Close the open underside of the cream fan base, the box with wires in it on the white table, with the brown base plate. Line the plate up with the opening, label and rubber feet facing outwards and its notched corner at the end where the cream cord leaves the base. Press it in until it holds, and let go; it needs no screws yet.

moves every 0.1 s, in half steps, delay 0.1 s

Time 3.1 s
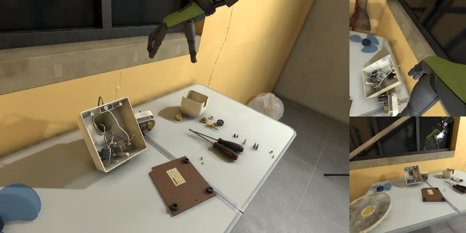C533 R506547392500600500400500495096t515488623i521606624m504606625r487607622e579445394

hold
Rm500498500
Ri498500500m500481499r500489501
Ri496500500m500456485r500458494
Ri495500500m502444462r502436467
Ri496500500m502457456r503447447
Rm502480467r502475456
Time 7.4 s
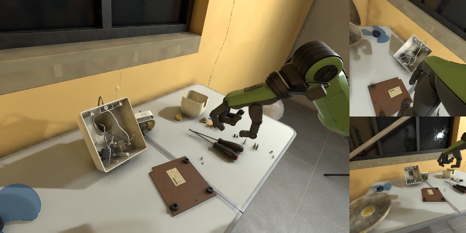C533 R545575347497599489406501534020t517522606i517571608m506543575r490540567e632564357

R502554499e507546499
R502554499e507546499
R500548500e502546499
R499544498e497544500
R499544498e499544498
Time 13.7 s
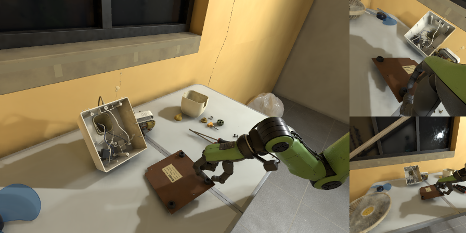C533 R540617348489599493405492529006t517532606i518562610m506545563r490543556e632608358

R448478518513486530500
R445476518515484532500
R445476518516484533500
R448476518516484533500
R451476518516486533500
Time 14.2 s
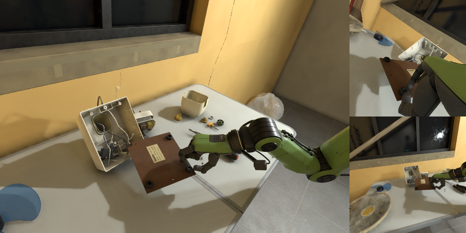C533 R526611353464593502408464514006t519532606i518562610m506545563r490543556e631607363

R454476519516486533500t500512495i504483488
R454478519517486532500
R454480519517486532500
R453482521517486532500
R451484525519488531500
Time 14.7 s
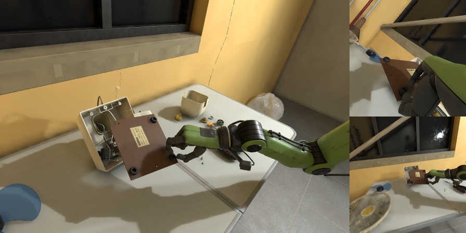C533 R513606357439579508420439496006t519532606i518561610m506545563r490543556e630605369

R449490529521488530500
R446500538521490530500
R445512543521492527500
R448522543518498519500
R454528539513502510500t499512495i504483487
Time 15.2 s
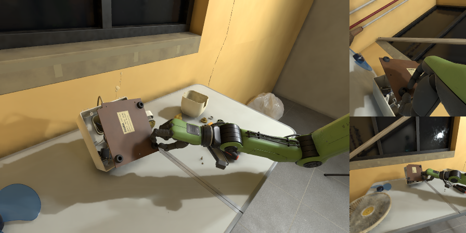C533 R499605367421560515438425477006t519532606i518561610m506545563r490543556e625602374

R465524527
R478518517504502502500
R489510509
hold
Rt503514492i503484489
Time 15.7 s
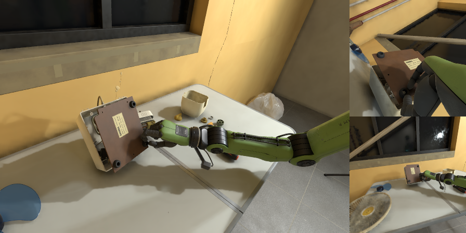C533 R493610373420557519440424474007t515531607i518560608m506545563r490543556e619601373

hold
hold
hold
hold
R500498500499500498500
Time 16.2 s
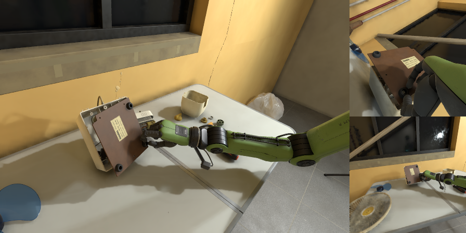C533 R493610373420557520440424474007t516531607i521561608m506545563r490543556e619601373

R498500501493502498500t504514492i501484489
R495500504490502497500
R494502505489502496500
R495502507489504496500
R495502507488504497500
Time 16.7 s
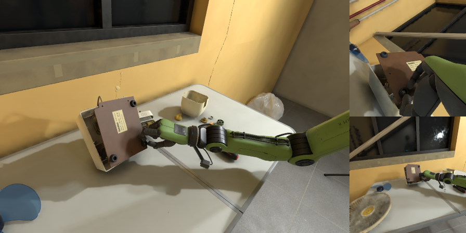C533 R492611373422560517438424480007t517531607i518560608m506545563r490543556e618601373

R495502507488504497500
R494502505
R495502504
R497504502
Ri503485490
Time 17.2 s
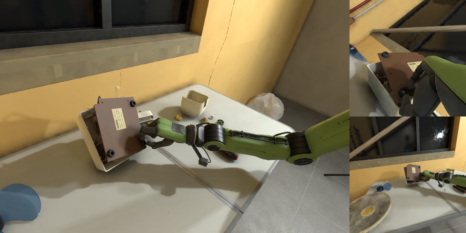C533 R491612374423563514436425487007t518531607i518560608m506545563r490543556e617601374

R500502503500502497500
R501502502498502497500
R501500502494500499500
R503500500494500502500
R502500503494498505500
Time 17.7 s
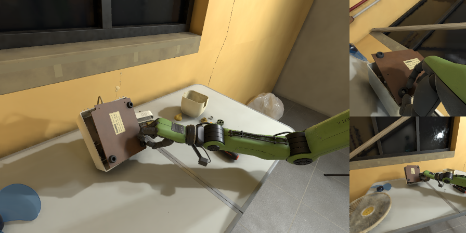C533 R491612375424564514435425489007t517531607i520561608m506545563r490543556e616600374

R502500503492498506500
R501500502
hold
hold
R496498498508502497500
R495496497515502493500
